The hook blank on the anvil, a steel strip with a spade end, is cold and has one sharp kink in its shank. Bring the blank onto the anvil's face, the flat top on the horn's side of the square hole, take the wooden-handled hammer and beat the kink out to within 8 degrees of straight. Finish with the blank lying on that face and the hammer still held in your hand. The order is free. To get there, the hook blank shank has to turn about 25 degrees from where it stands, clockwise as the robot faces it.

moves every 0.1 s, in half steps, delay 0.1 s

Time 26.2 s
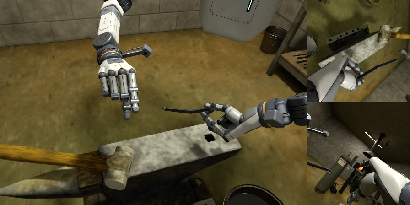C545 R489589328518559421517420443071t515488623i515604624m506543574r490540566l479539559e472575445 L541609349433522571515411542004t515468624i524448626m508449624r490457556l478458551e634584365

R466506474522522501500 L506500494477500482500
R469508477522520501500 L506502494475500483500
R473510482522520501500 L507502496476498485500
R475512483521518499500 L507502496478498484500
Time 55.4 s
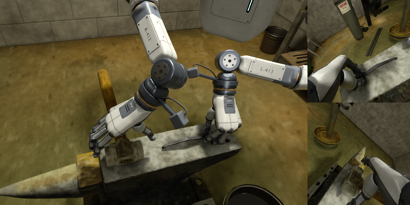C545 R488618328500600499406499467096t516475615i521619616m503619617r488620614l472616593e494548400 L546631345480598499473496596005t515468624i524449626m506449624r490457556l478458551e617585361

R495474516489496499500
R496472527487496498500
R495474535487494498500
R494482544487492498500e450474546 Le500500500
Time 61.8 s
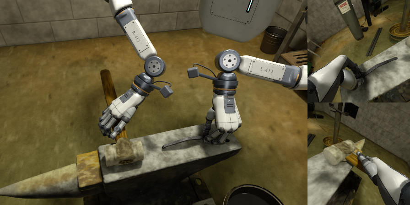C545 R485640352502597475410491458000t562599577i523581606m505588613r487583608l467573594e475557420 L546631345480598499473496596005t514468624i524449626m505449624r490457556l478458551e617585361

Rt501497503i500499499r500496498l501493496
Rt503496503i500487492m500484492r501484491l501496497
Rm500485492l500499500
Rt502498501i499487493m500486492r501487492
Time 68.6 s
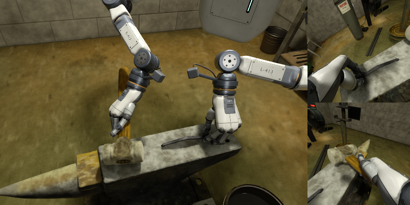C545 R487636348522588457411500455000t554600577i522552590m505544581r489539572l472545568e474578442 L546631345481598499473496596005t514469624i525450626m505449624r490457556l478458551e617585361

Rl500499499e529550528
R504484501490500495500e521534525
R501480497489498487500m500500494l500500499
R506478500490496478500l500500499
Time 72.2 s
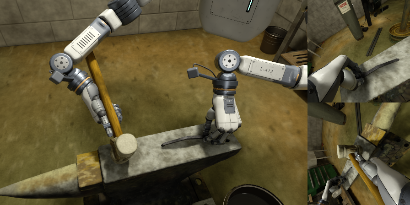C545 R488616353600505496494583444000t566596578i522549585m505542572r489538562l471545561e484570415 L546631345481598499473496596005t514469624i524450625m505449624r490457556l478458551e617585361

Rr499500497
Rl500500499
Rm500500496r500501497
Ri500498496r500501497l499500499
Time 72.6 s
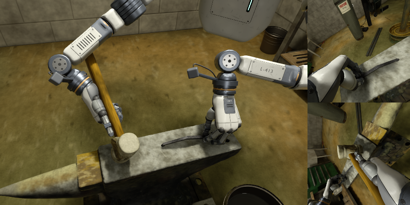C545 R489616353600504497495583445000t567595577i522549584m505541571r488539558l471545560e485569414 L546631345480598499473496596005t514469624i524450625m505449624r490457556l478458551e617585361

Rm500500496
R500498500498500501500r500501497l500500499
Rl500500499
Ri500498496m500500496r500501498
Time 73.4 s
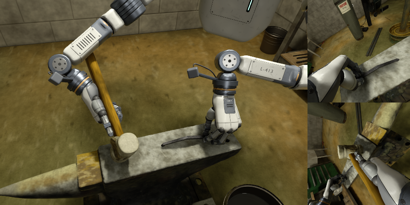C545 R489616353600504497495583445000t567595577i522547583m505540570r488541554l471545558e485570414 L546631345480598499473496596005t514469624i524450625m505449624r490457556l478458551e617585361

Ri500506500m500514513r500509524l500502509
Rr500509518
Rt496501503i501505497r500507511l500502505
R502498499498498501500t495501503i501507500m501506509r500505510l500504507
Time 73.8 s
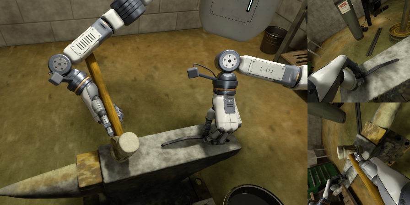C545 R489616353600504497495584445000t568595578i522553584m505554583r488549576l471546567e485570414 L546631345480598499473496596005t514469624i524450625m505449624r490457556l478458551e617585361

Rt494501503i501507501r500505509l500504507
Ri500506501
Rt495500503i500504500
R502500499t495501503i499505504m500504505r500503505l500502504
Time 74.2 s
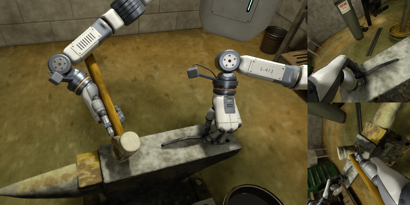C545 R489616353600504497495583444000t566596579i522560587m505558590r488554585l471550574e485570414 L546631345480598499473496596005t514469624i524450625m505449624r490457556l478458551e617585361

R504502501t495500503r500503505
R507506502503498501500t495500503i500503504
R508508504i500501502
R507508502i500500501
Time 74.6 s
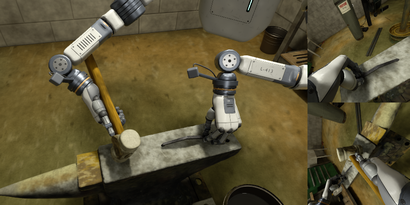C545 R489617353600504497495583445000t564596580i522564592m505562595r488557590l471552578e485571416 L546631345480598499473496596005t514469624i524450625m505449624r490457556l478458551e617585361

R507506502i500499500
R508504499i500498498
R506502500t498500502i501497497
Rt500499503i501496497
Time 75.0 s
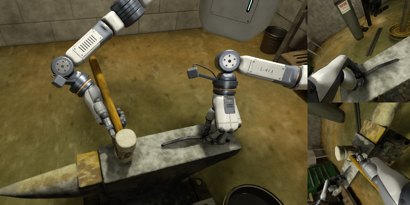C545 R490619354600504497495584446000t561597579i522564593m505562595r488557590l471552578e485572416 L546631345480598499473496596005t514469624i524450625m505449624r490457556l478458551e617585361

Rt501498503i501496496
Ri500496496
Rt499498502i500496496
Ri500496495
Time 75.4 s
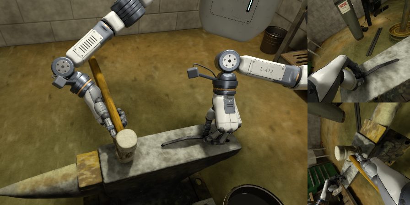C545 R490618353600504497495584446000t562597580i522562592m505562595r488557590l471552578e485572416 L546631345480598499473496596005t514469624i524450625m505449624r490457556l478458551e617585361

Rt501498502
Rt502497503
Ri500497495 Lt503483494m500506497
R500498500t503496503i500498497m500501502r500501501l500501501
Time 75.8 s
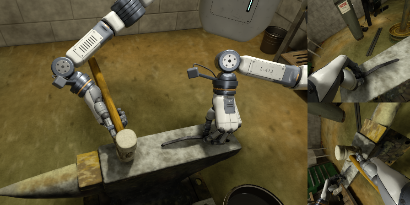C545 R490618354600504497495584446000t562597579i522560591m505562595r488557590l471552578e485572416 L546631345480598499473496596005t514469624i524450625m505448624r490457556l478458551e617585361

R499504503498498507500
R497508505498496511500t504496503i500500499m500502503r500502503l500502502
R498510507499496515500t504496503
R498510507498498518500i501503502m500503504r500503504l499503503
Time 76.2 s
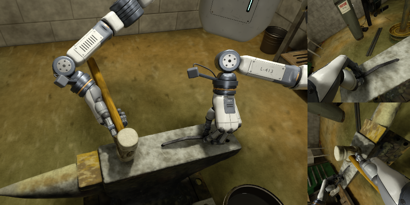C545 R490620355599510499491583445000t564596580i522560592m505563598r488559593l471554580e483574421 L546631345480598499473496596004t515468624i524449625m506448624r490457556l478458551e617585361

R501512508496498518500i501503502
R500510506496498518500i501506504m500505504r500504504l499503504
R499510504496498520500i501505503
R499510504495498523500i501508504m500506504r500505504l500503504
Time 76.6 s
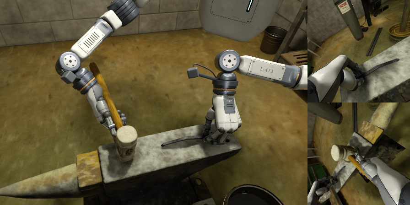C545 R489623356597523499480580444000t564596580i523566597m505568602r488563597l470557584e479578429 L546631345480598499473496596004t515468624i524449625m506448624r490457556l478458551e617585361

R500510506493498523500i500506503l500503502
R500510506493498523500i500507503m499504503r500505503l500503502
R500510506496500525500i500504502
R498508507501502527500
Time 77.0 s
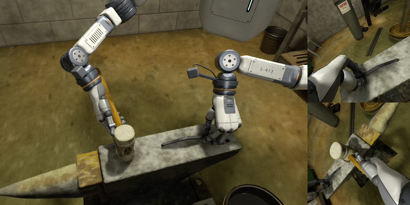C545 R489626357592540498467574441000t565595580i523574601m505573606r488568601l470560586e477578436 L546631345480598499473496596004t515468624i524449625m506448624r490457556l478458551e617585361

R498508507505502526500
R497508505505502526500i500499500
R497508503505504526500i499498499
R499508503502504525500t500499502i499497498
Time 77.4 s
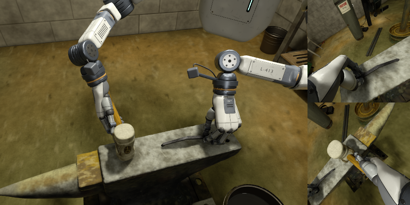C545 R488628358583556497452568444000t567594580i523574602m504573606r488569601l470560586e475577440 L546631345480598499473496596004t515468624i524449625m506448624r490457556l478458551e617585361

R497508503503504522500t499500502i499497498
R497508505503504522500t498500502i500497498
R497506503503504520500i500497498
R497506503504504518500t495501502i500497497
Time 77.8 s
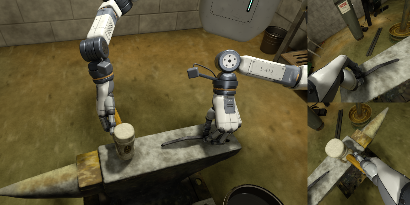C545 R487629358572569495440560447000t568594580i522572602m504573606r488569601l470560586e473576442 L546631345480598499473496596004t515468624i524449625m506448624r490457556l478458551e617585361

R497506503503504516500e494490502
R497506505503504514500t497500502
Rt496500502
Rt496501502i500498497
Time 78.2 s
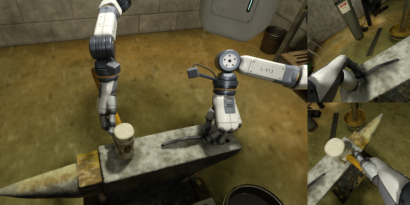C545 R487630358566575493433554449000t567595580i522571601m504573606r488569601l470560586e472575442 L546631345480598499473496596004t515468624i524449625m506448624r490457556l478458551e617585361

Rt495501502
Rt495501502i501499497
hold
Rt494501502
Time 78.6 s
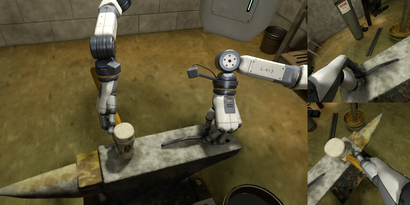C545 R487630358566575494433554449000t566595579i523570600m504573606r488569601l470560586e472575442 L546631345480598499473496596004t515468624i524449625m506448624r490457556l478458551e617585361

hold
R500502500t497500502i500500499m501489490r500489490l501492492
Rt499500501
Rt500500501m500489490r500490490l501493492
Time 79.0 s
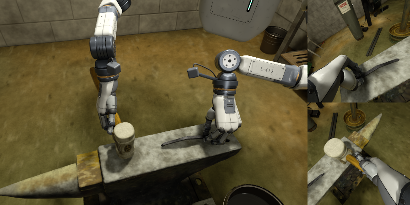C545 R486630358566575494433554449000t565596579i523570600m505565598r488560593l470555581e472575442 L546631345480598499473496596004t515468624i524449625m506448624r490457556l478458551e617585361

Rm500492489r500493489l499503503
Ri499500500m500493489r500494489l499504504
Rr500494489
Ri500497498m500499499r500499499l500499499
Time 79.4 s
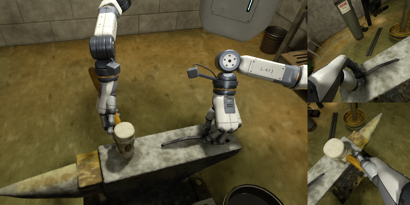C545 R486631358566575494433555449000t566596578i522571600m505556589r488552582l470557583e472575442 L546631345480598499473496596004t515468624i524449625m506448624r490457556l478458551e617585361

Rm500499498r500499499
Ri500496497m500499498r500499498
Ri500495496r500499498l500498498
Ri500494496m500498496r500499497l500498497
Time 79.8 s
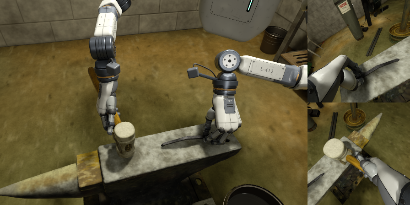C545 R486631358566575494433555450000t566596578i522568598m505555588r488550580l470555581e473575442 L546631345480598499473496596004t515468624i524449625m506448624r490457556l478458551e617585361

Ri500494496m500498496r500499497
Ri500495496m500498496l501498498
Rm500498496r500499497
Ri500496496m500498496r500499497l500499499
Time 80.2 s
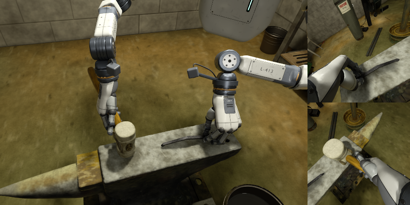C545 R487631358566575494433555450000t566596578i523564597m505552586r488549579l471553579e473575442 L546631345480598499473496596004t515468624i524449625m506448624r490457556l478458551e617585361

Rr500499497l500499499
Rm500498496r500499497
Ri500496497r500499497l500499499
Rm500498496
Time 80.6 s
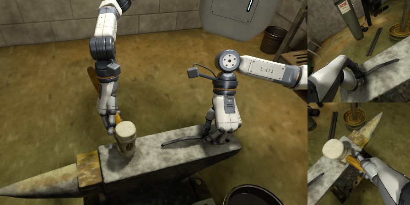C545 R487631358566575494433555450000t566596578i523562596m505550584r488547577l470552578e473575442 L546631345480598499473496596004t515468624i524449625m506448624r490457556l478458551e617585361

Rr500499497l500499499
Ri499496496m500498496l500499499
Rr500499497
R499492498m500499496l500499499
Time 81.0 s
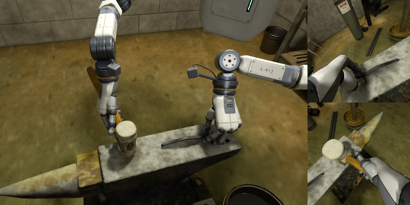C545 R487631358566575495433555450000t565596579i522560595m505548582r488546576l470551577e473575442 L546631345480598499473496596004t515468624i524449625m506448624r490457556l478458551e617585361

R499490498i500497497m500499496r500499497
R497486497497500499500i501497497m500499496
R498484494496500499500m500499496r500499497l501499499
R499482490493502498500i500496496m500499496r500499497
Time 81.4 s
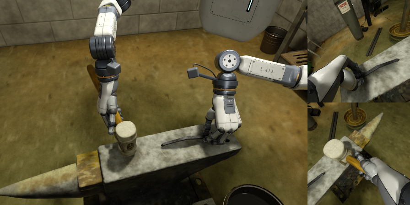C545 R487630358566575495434555449000t564597579i522559595m505546580r488545575l470551577e472575442 L546631345481598499473496596004t515468624i524449625m506448624r490457556l478458551e617585361

R502482487491502499500m500499496l500499499
R503484484491502499500m500499496r500499497l500499499
R502480482493500498500
R501484485493500498500m500499496r500499497l500499499
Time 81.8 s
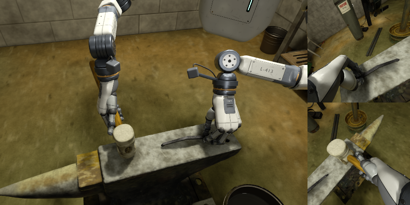C545 R488628355568573493435555448000t564597578i521559595m505545579r488543573l471549576e473575441 L546631345481598499473496596004t515468624i524449625m506448624r490457556l478458551e617585361

R502488489r500500497l500499499
R502492493i501496496m500499496r500500497
Rr500500497l500499499
hold
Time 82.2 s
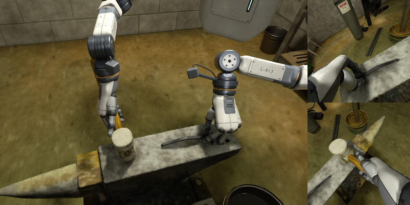C545 R488627354568573492435556448000t564597578i522558596m505545578r489541572l471548575e473575439 L546631345481598499473496596004t515468624i524449625m506448624r490457556l478458551e617585361

Rm500499496r500500497l500499499
R500492500492500501500r500500497
Rl500499499
R497490499490500501500m500499496r500500497
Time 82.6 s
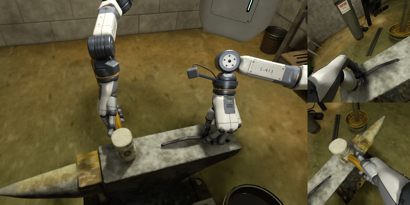C545 R488627354569572492435556448000t564597578i522558596m505544578r489540571l471547575e473575440 L546631345481598499473496596004t515468624i524449625m506448624r490457556l478458551e617585361

R497490497487500500500l500499499
R499490496484500497500r500500497
R499488496484500497500r500500497l500499498
R499488496482500498500
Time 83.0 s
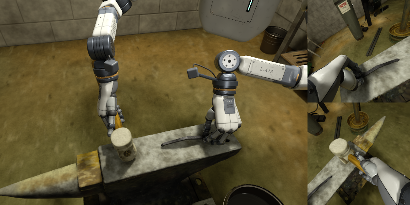C545 R488627353570570489436555446000t564598578i522558596m505544578r489540570l471546574e473575441 L546631345481598499473496596004t515468624i524449625m506448624r490457556l478458551e617585361

R499488496482500498500m500499496r500500496
R499488496484500497500
R499488496485500499500
R499488496485500501500r499500496
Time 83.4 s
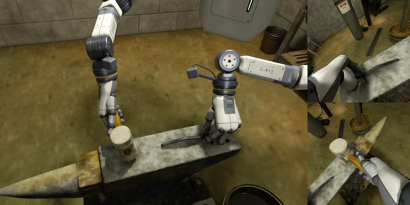C545 R489627352572568485438553442000t563598578i522558596m505543577r489539569l471546573e473576443 L546631345481598499473496596004t515468624i524449625m506448624r490457556l478458551e617585361

hold
Ri500496495
hold
hold
